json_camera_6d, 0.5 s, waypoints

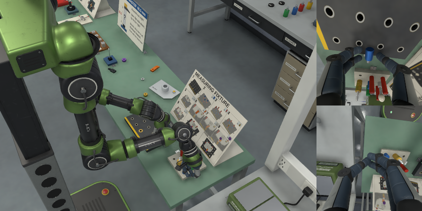R 140 298 1398, 0 69 72, -67 -54 51, 0, tips 0 -5 145, 12 4 146, -12 4 146. L 31 169 1676, 10 79 61, 83 -40 39, 32, tips 0 25 146, 12 -24 147, -12 -24 147. Base. Camera 1367, 0 -69 -72
{"right": {"position": [0.140, 0.298, 1.398], "rotation": [-0.747, 0.482, -0.458, -0.665, -0.541, 0.515], "gripper": 0.000, "thumb": [0.000, -0.005, 0.145], "index": [0.012, 0.004, 0.146], "middle": [-0.012, 0.004, 0.146]}, "left": {"position": [0.031, 0.169, 1.676], "rotation": [-0.548, -0.469, 0.693, 0.831, -0.400, 0.387], "gripper": 0.032, "thumb": [0.000, 0.025, 0.146], "index": [0.012, -0.024, 0.147], "middle": [-0.012, -0.024, 0.147]}, "base": [0.000, 0.000, 0.000]}

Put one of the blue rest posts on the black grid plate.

{"right": {"position": [0.140, 0.298, 1.398], "rotation": [-0.747, 0.482, -0.459, -0.665, -0.541, 0.515], "gripper": 0.000, "thumb": [0.000, -0.003, 0.145], "index": [0.012, 0.002, 0.146], "middle": [-0.012, 0.002, 0.146]}, "left": {"position": [0.030, 0.169, 1.677], "rotation": [-0.548, -0.468, 0.693, 0.831, -0.400, 0.387], "gripper": 0.012, "thumb": [0.000, 0.013, 0.146], "index": [0.012, -0.015, 0.147], "middle": [-0.012, -0.015, 0.147]}, "base": [0.000, -0.001, 0.000]}
